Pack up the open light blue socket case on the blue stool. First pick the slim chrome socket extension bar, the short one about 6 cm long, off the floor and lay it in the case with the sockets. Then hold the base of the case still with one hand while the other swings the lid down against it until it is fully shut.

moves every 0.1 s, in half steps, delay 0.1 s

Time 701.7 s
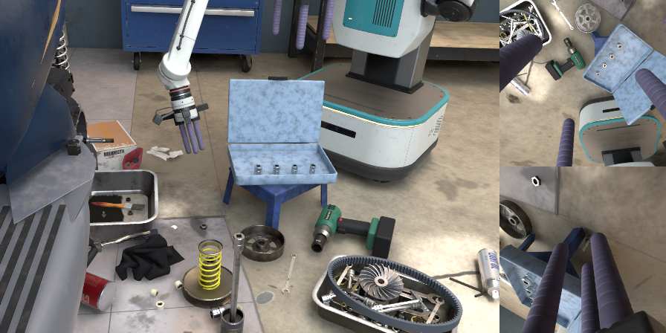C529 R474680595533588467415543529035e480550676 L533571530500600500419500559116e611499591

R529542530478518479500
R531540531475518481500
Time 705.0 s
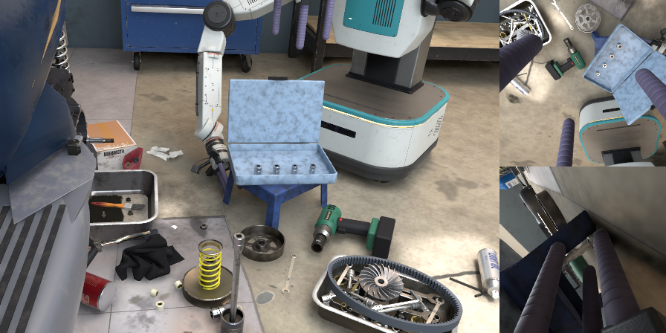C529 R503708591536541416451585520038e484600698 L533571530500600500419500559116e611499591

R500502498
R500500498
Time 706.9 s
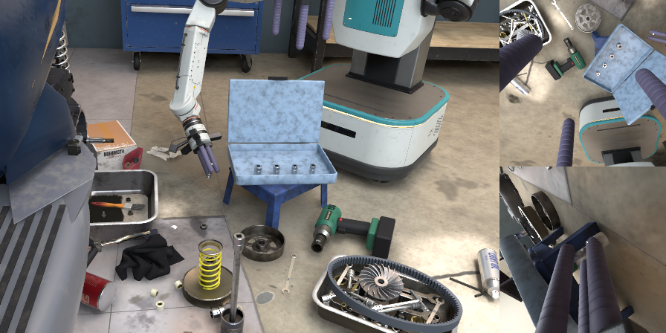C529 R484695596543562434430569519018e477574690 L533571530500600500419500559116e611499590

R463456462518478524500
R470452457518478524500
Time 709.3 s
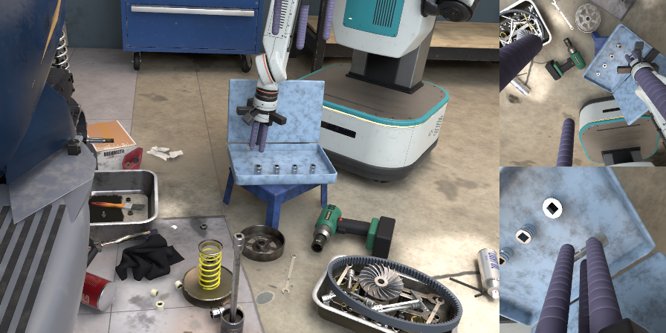C529 R518670587493600501404493474018e541520631 L533571530500600500419500559116e611499591

R500544500
R500544500498500502500
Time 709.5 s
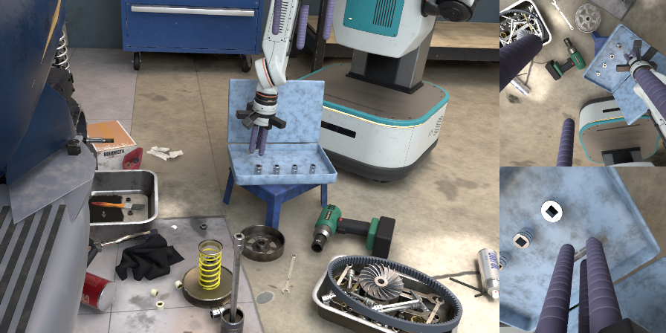C529 R518674587493600501404493473018e540524629 L533571530500600500419500559116e611499591

R500534500
R500520500500500500522
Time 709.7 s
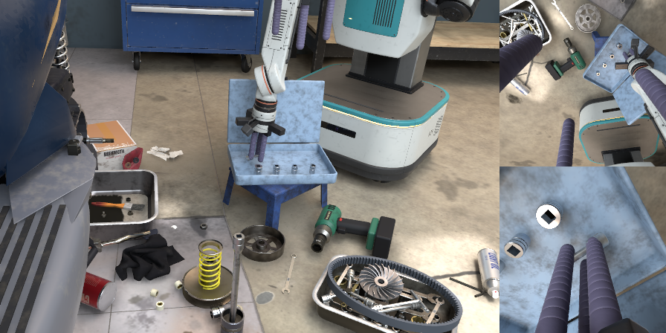C529 R518679587492600501404493474018e540528627 L533571530500600500419500559116e611499591

R500508500
hold
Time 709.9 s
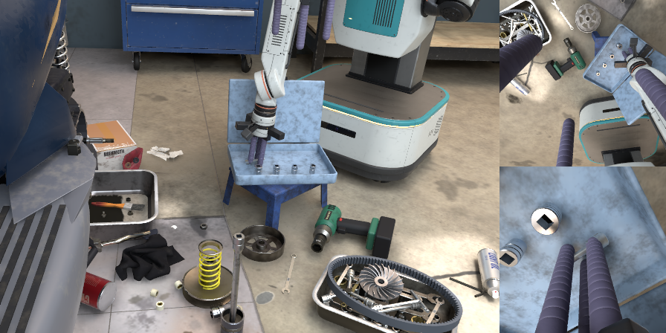C529 R518681587493600501404493474018e540529627 L533571530500600500419500559116e611499591

hold
hold
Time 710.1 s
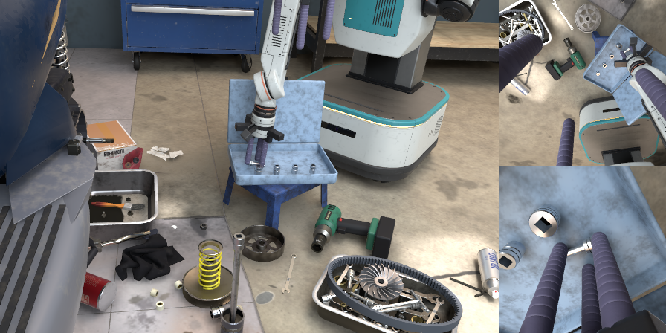C529 R518681587492600501404493474039e540529627 L533571530500600500419500559116e611499591

hold
hold
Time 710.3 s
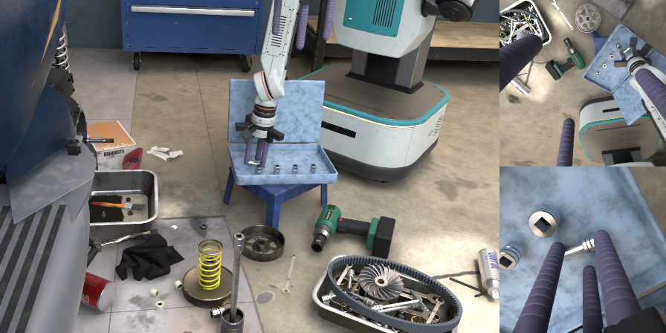C529 R518681587493600501404493474039e540529627 L533571530500600500419500559116e611499591

hold
hold
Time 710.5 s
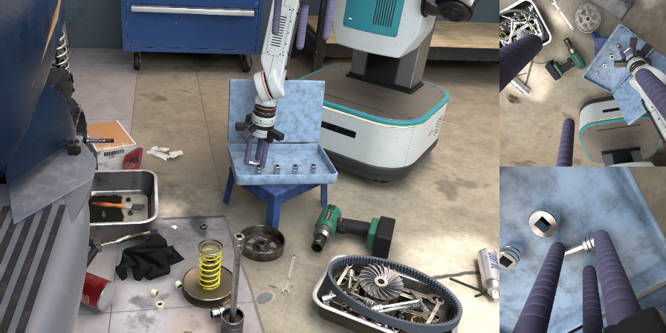C529 R518681587493600501404493474039e540529627 L533571530500600500419500559116e611499591

hold
R500480500 L500506518500506500496
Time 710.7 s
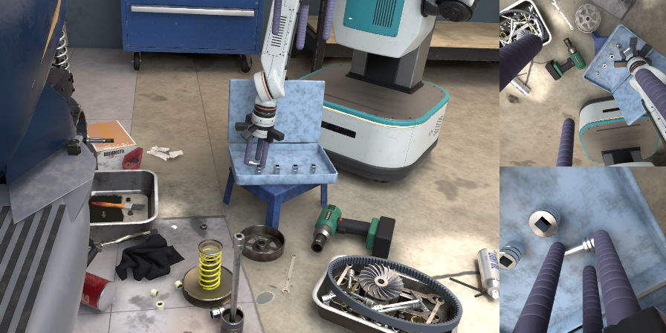C529 R518681587493600501404493474040e540529627 L533571530500600500420500560116e611499591

R498458500 L501516537500512500491
R488440498498496498500 L501518547500514500500
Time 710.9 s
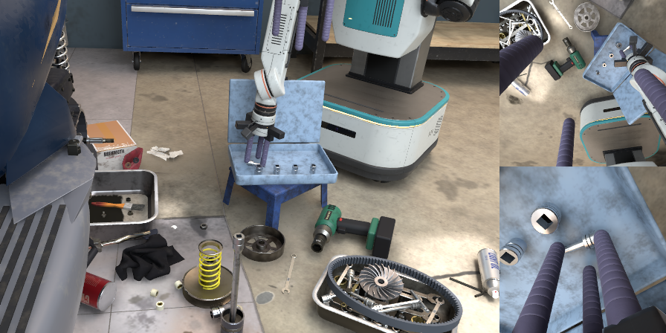C529 R518677587493600501404493474040e540525628 L533573534500600500422500563107e612497593

R478440496497490493500 L500520551500516500495
R467460493496480489500 L498524553500518500500
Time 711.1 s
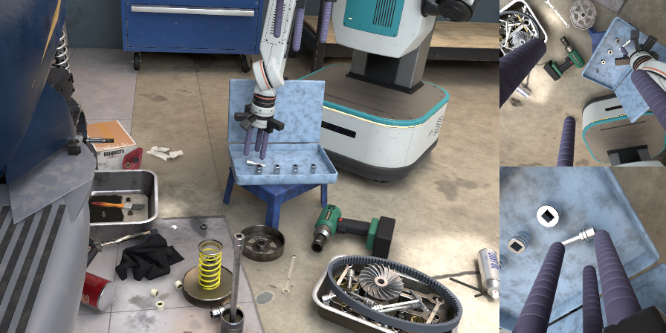C529 R516670587495600500405495470040e536520632 L533575539500600500426500567102e613494595

R457482491497472483500 L498524553500516500494
R449496490496470481500 L498522551500516500500
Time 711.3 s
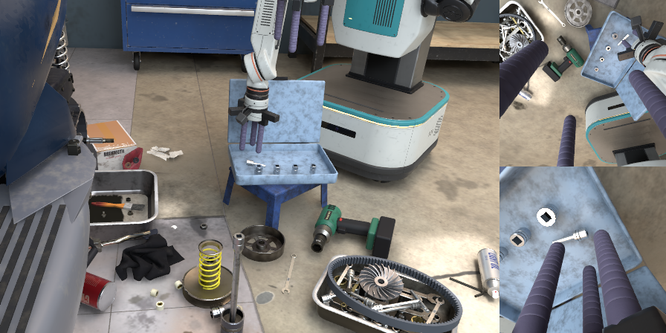C529 R511668586501600498408500460040e525521637 L533578545500600500431500572096e613492598

R447498489496470481500 L500522551500518500495
R447498489496470481500 L500522553500516500500
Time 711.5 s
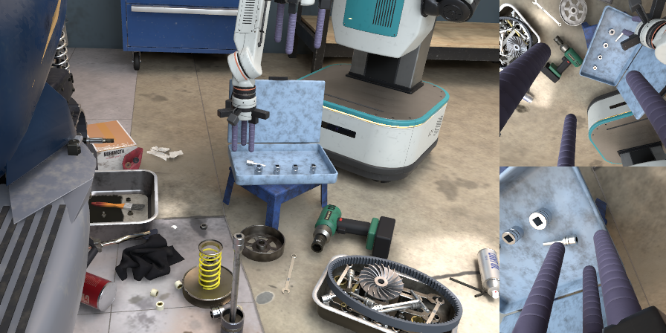C529 R505668584509600497414506449040e514525642 L533581551500600500436500577091e614490600

R447496489495470483500 L500522553500516500495
R447496491495470483500 L500522551500516500500
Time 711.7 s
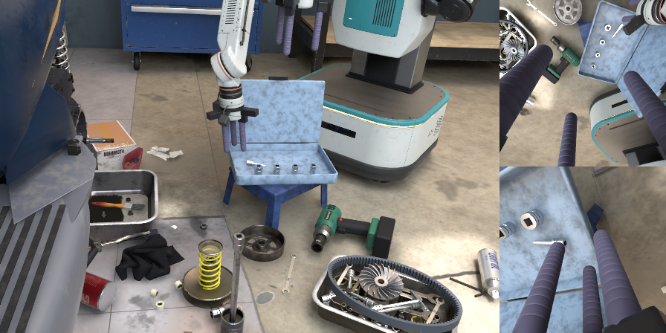C529 R499668583516599497421511440040e505530647 L532584557500600500441500581086e614489603

R449498492496470481500 L500524551502516500495
R456506493496472481500 L500524553502518500500
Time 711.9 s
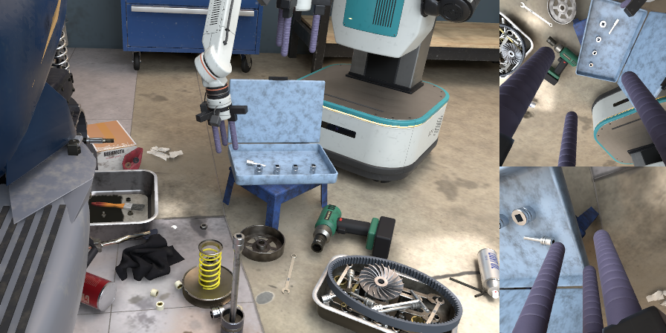C529 R493668582524597498430516430040e498537651 L532587562500600500446500584081e615488604

R467512493495472483500 L500522551500518500495
R480520496495470483500 L500522551500516500500
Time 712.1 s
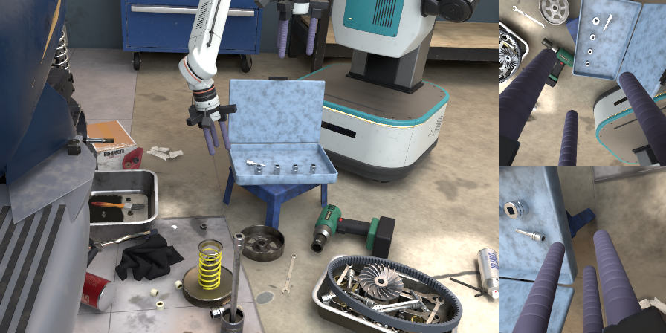C529 R489670581532595500442520421040e495545653 L532590570500600500454500589076e615487606

R494528499495470483500 L500522551500516500494
R507536504493470482500 L500524551502516500500
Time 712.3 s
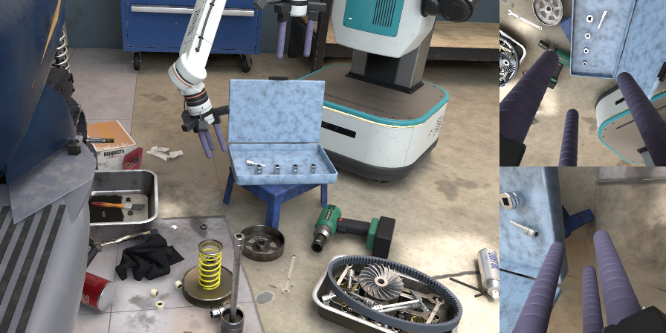C529 R488673581537593502450522416040e493553653 L532592574500600500458501591071e614486608

R517540506495472483500 L500524551502516500495
R524538505496480487500 L500522551500518500500
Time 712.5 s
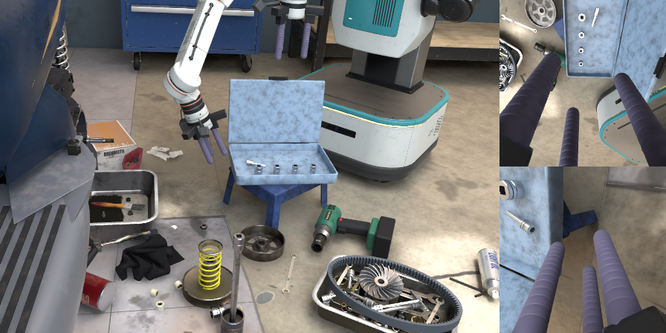C529 R490677582543590505462523411040e494562652 L532595580500600500464500593066e614486609

R526530503498486491500 L500522549500518500496
R522514502 L499518545500514500500
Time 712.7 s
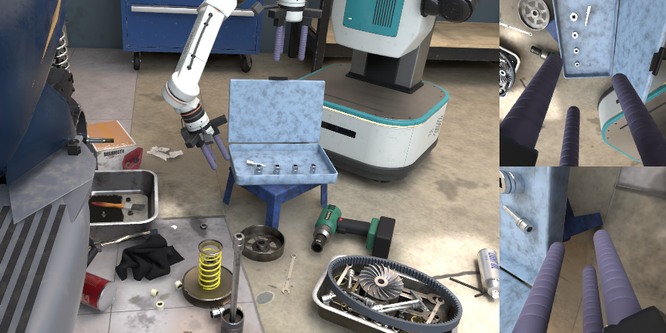C529 R493681582547588506468524408040e495567651 L532598585500600500470500595062e614485611

R518504504500498500500 L501516537500510500500
R510498502 L502508521
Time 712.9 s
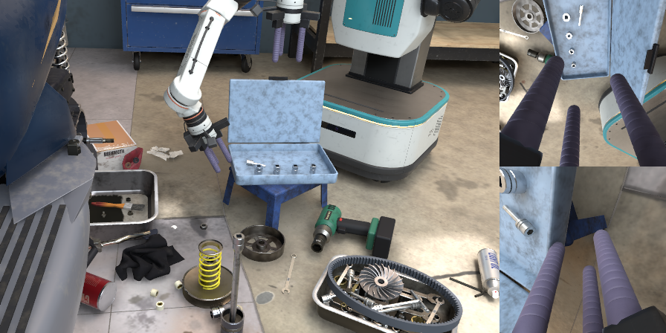C529 R495682583547588507469524408040e495566651 L532600589500600500474501597062e613485613

R504498501 L503502505502502500500
L500498500
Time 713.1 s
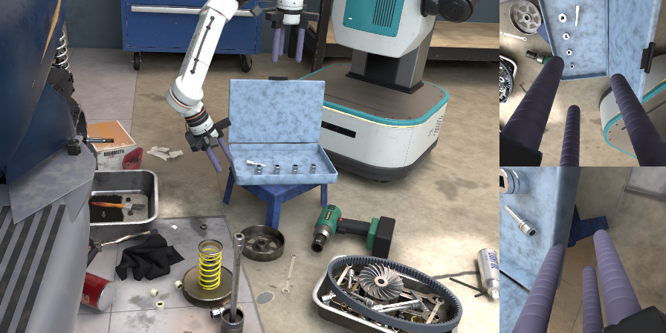C529 R495682583547588507469524408040e495566651 L532600590500600500475500597062e613485612

hold
L501498504
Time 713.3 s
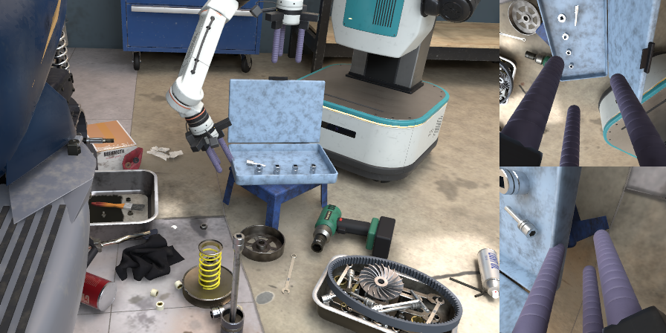C529 R495682583547588507469524408040e495566651 L531600590500600500475500597062e613485612

R502496500 L502506521500502500500e500504490
R504498501 L500514541500504502500e500504488
